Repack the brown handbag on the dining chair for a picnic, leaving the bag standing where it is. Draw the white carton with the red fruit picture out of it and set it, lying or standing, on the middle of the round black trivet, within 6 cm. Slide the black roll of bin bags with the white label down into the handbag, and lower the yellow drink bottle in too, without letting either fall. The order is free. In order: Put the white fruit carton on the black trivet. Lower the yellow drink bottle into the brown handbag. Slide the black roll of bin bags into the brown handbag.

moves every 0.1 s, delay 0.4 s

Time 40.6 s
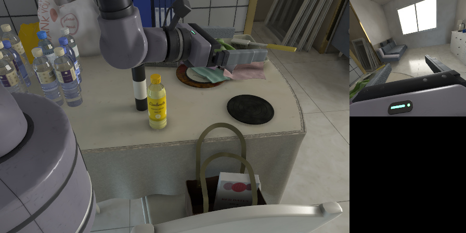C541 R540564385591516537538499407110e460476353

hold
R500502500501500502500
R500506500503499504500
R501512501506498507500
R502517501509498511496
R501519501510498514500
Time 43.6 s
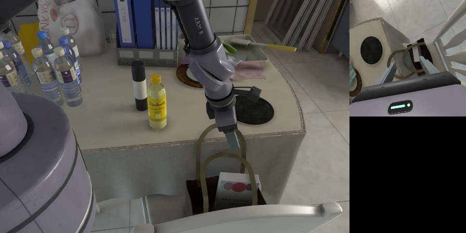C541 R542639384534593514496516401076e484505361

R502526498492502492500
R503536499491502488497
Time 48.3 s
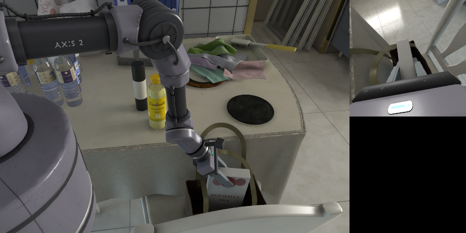C541 R545678379562578495491500400036e489547375

R502445501
R502445501
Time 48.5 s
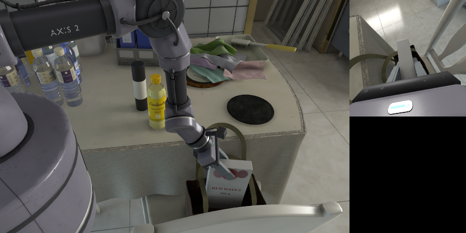C541 R545670379562579495491500400036e488541375

R501445501
R501445500
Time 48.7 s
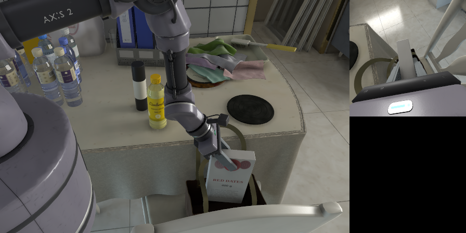C541 R545655378562579494491500400036e486524373

R502445501
R503446504500499498500
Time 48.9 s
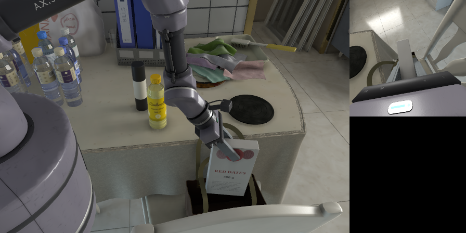C541 R545643379561579494491500400036e483513372

R505447509500498498500
R509451519501496499500
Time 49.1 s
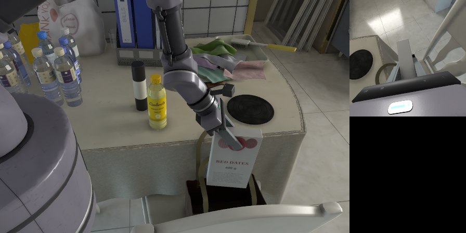C541 R544632378561579494491500400036e479503369

R513457530501494499500
R518469540500492498500
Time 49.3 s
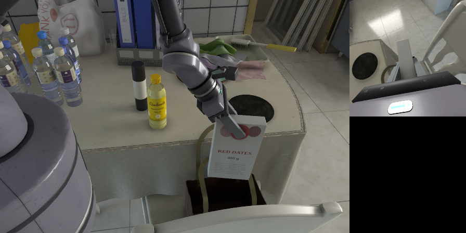C541 R545620379562578495492499400036e474494367

R521481548500491498500
R522490551501491499500
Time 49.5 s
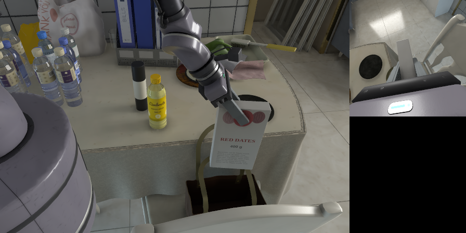C541 R546610382561579496495500400036e469488365

R521495552501492499500
R521497551501492499500
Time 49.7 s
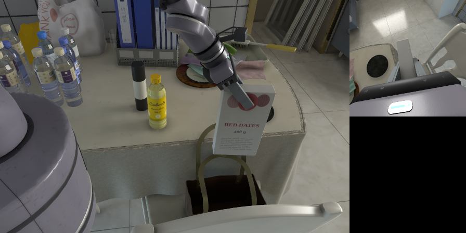C541 R550603390562578499500499400036e466486366

R521498552501492499500
R522498552501492498500
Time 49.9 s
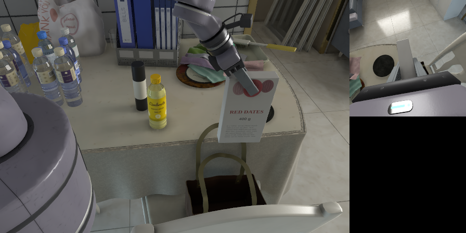C541 R554602401562579503506499400036e467489369

R522498551501493498500
R522498551501493499500
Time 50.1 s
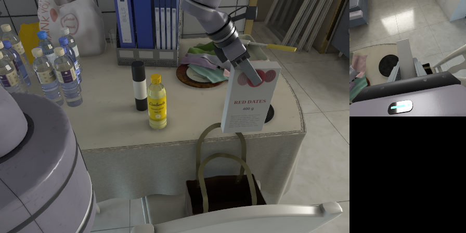C541 R558602412561579507512499401036e469494374

R522500550501493499500
R519507546501494498500
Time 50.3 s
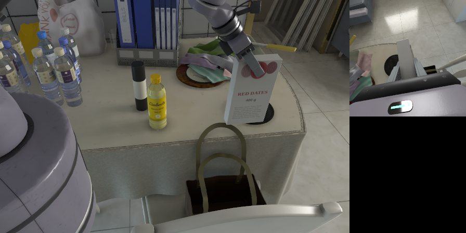C541 R563602423561578510517499401036e471500378

R516515538501495498500
R511518524501496498500
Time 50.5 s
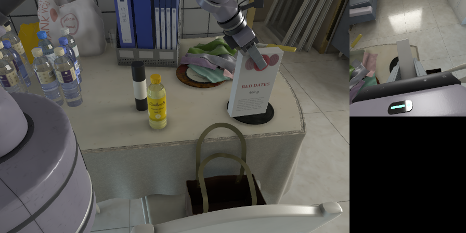C541 R567603434560579513522499402036e473508382

R505516510
R501509503501499499500
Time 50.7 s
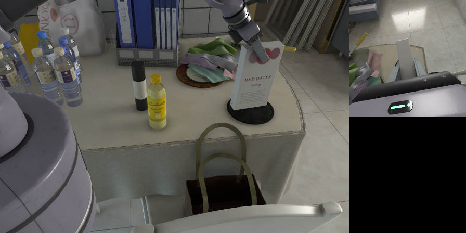C541 R571604445559579515526499403036e475518387

hold
hold
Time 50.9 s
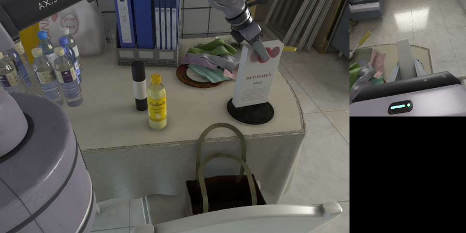C541 R574609450559579517529499404036e477528389

hold
hold
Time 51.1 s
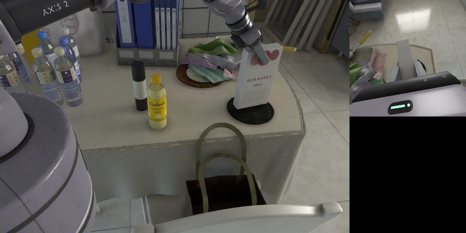C541 R574612451560578518530500404036e477531389

R500503500
R500509500
R500510500
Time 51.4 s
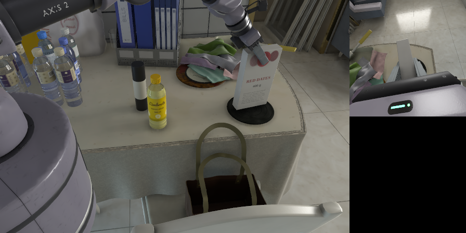C541 R574612451560578519530500404036e477531389

R500509499
R500506499
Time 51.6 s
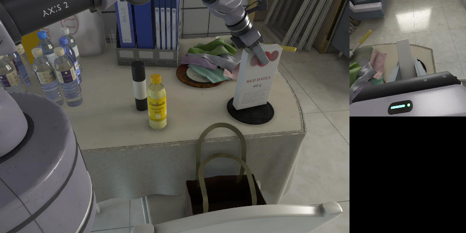C541 R574612451560578519530500404036e477531389

R500504500500500500530
R499502500
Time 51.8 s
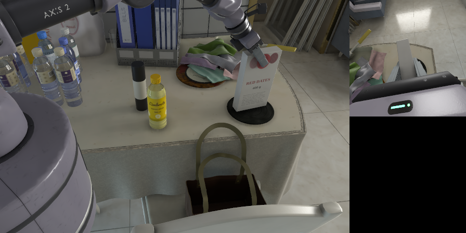C541 R574615451560578519530500404036e477533390

hold
hold
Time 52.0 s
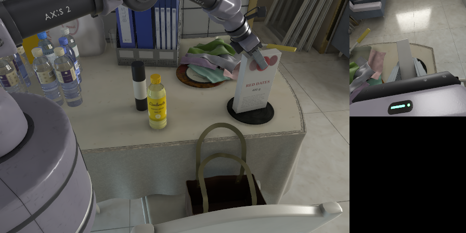C541 R574617451560578519530500404036e477534390

hold
hold
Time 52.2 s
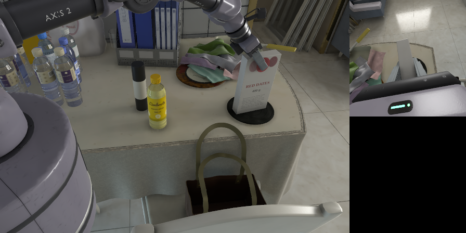C541 R574617451560578519529500404036e477535390

hold
hold
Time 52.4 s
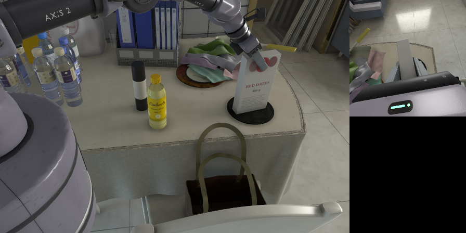C541 R574617451560578519530500404063e477535390

R494491498
R487481496
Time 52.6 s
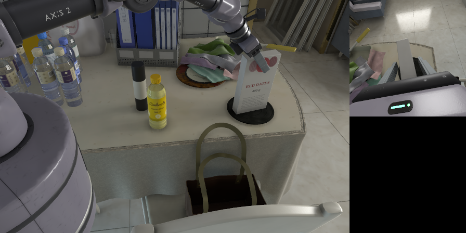C541 R574617451560578519530500404066e477535390

R477470493
R469464491
R461467489499500502500
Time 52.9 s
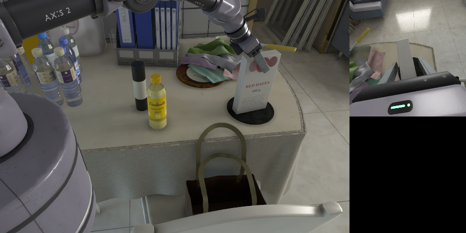C541 R573616451560578519529500404066e477532390

R453476487499501504500
R448488486498501505500
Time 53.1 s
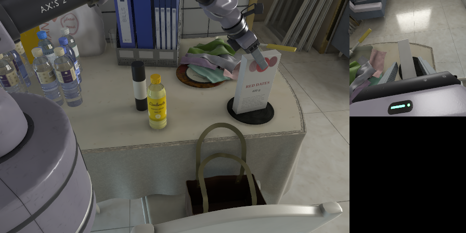C541 R569610449560578519530500405066e474521389

R445498486498500506500
R444502487498500507500
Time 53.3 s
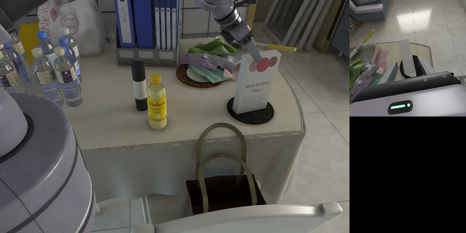C541 R561602447560578519530500405066e470509387

R444503487497499507500
R444503486497499507500
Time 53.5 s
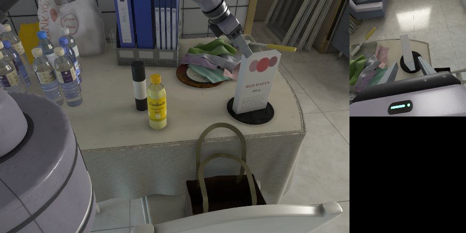C541 R549599444558579519530501405066e464499385

R444503486498499507500
R444504486498498506500
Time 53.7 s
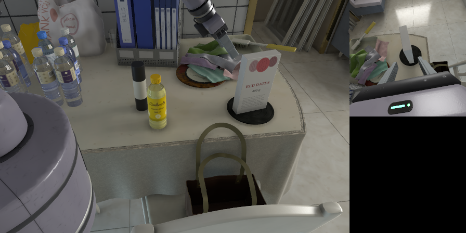C541 R540599442555581518530501405066e461496384

R444504486497498506500
R443503487497497507500
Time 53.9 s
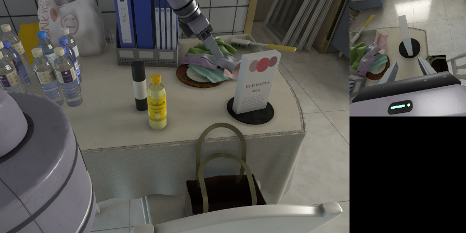C541 R525600439551584517531501405066e454487382

R444503487497497507500
R446504486497497506500
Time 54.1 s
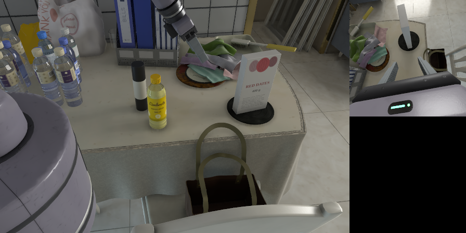C541 R513600436548586518532501405066e448483381

R449504487497496506500
R460503490497496505500
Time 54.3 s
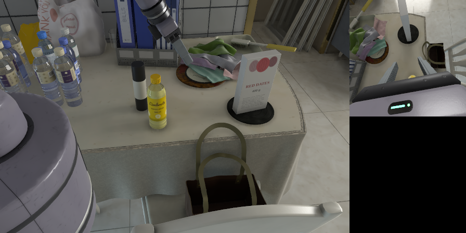C541 R501600433544588517534501406066e443479379

R473502494
R486502497499499503500
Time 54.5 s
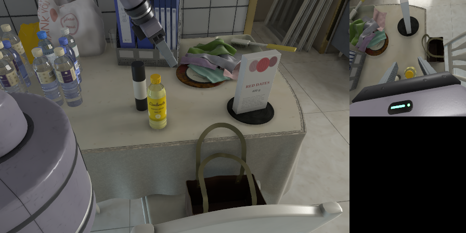C541 R490601430540590516537501407066e438476377

hold
hold
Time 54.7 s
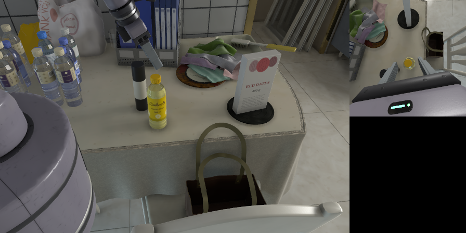C541 R480601428537592516539500408066e434474376

R500501500
hold
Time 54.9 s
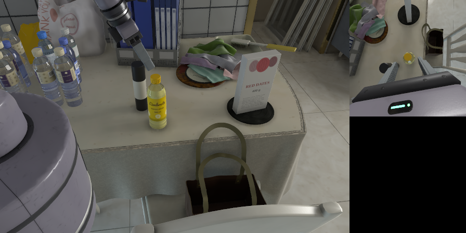C541 R477601427536592516540500408066e433473375

hold
R503508501
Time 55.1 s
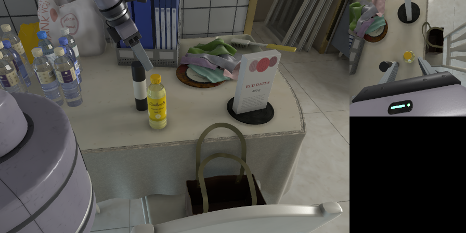C541 R477601427535592516540500408066e433473375

R507516502
R511524504
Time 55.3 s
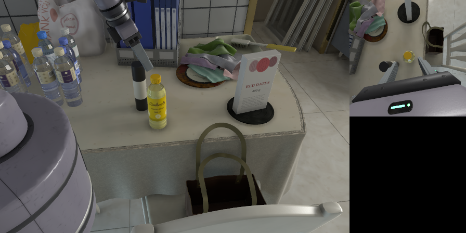C541 R477602427535593515540500408066e433473375

R513529505
R511528505
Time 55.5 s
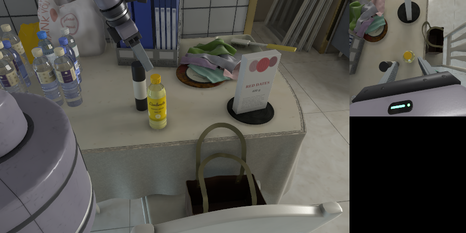C541 R477603427534593515540500408066e434474376

R509524504
R508519504
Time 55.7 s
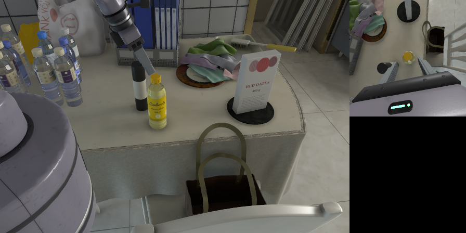C541 R480608428534593515540500408066e437477380

R506514503
R503507502
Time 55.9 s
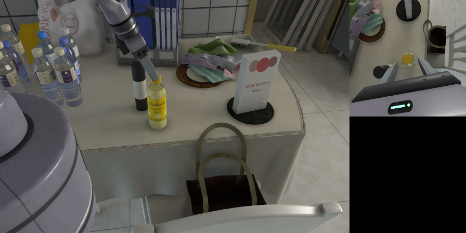C541 R482615429534593515540500408066e440482384

hold
hold
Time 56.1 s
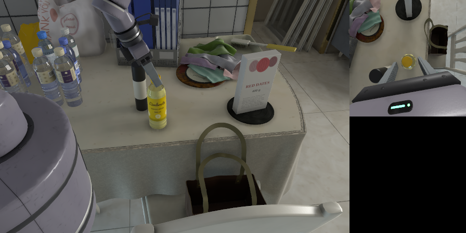C541 R484619430534593515540500408066e443485387

R500500500500500499460
R500500500500500500460
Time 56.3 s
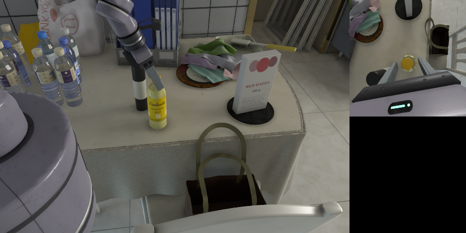C541 R485621430534593515540500408066e444487388

R500500500500500500460
hold
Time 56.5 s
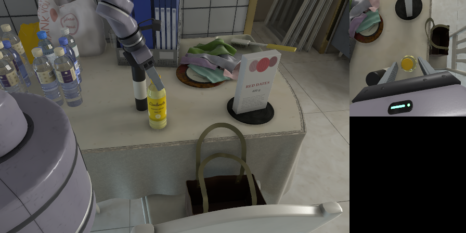C541 R485621430534593515540500408066e444487388

R500500500500500500460
R500500500500500500460
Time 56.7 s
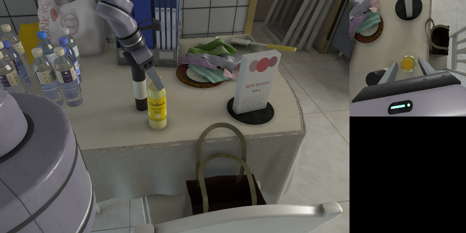C541 R485621430535593515540500408066e444487388

R500500500500500500490
R500500500500500500490
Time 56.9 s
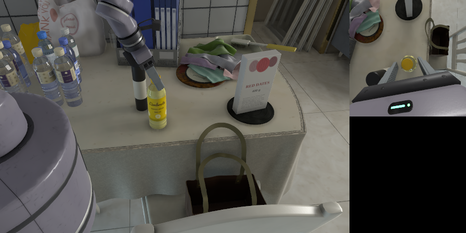C541 R485621430535592515540500408043e444487388

R500500500500500500490
hold
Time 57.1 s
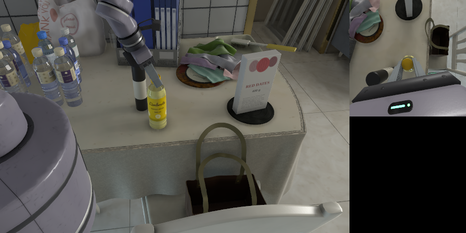C541 R485621430535592515540500408032e444487388

hold
hold
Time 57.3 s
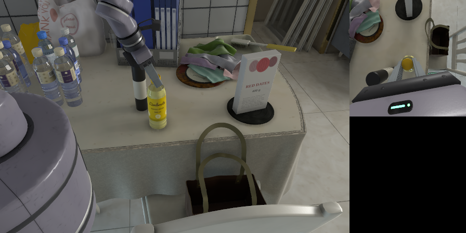C541 R485621430535592515540500408032e444487388

hold
R501490500
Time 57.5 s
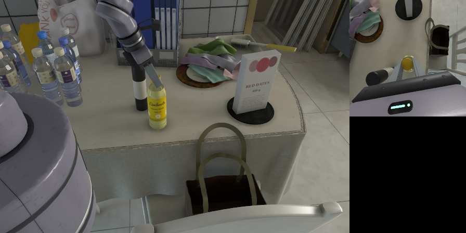C541 R485621430535592515540500408032e443487388

R503479498500501500500
R511470491500504500500
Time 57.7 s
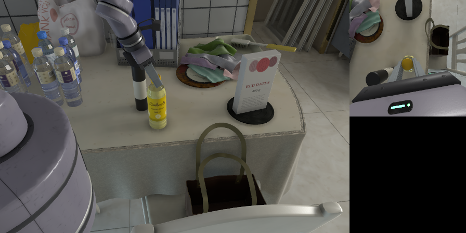C541 R485621430535592515540500408032e444487388

R521466482500507500500
R532474475500510500500
